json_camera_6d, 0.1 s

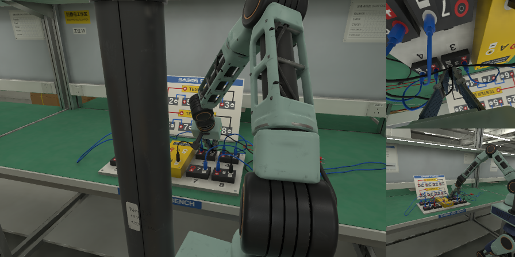R 75 69 994, 18 47 86, -96 -9 25, 12. Base. Camera 1357, -1 -93 -37
{"arm": {"position": [0.075, 0.069, 0.994], "rotation": [-0.194, 0.877, -0.439, -0.964, -0.087, 0.251], "gripper": 0.012}, "base": [0.000, 0.000, 0.000]}

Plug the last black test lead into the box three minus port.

{"arm": {"position": [0.075, 0.082, 1.000], "rotation": [-0.194, 0.876, -0.442, -0.965, -0.088, 0.249], "gripper": 0.000}, "base": [0.000, 0.000, 0.000]}
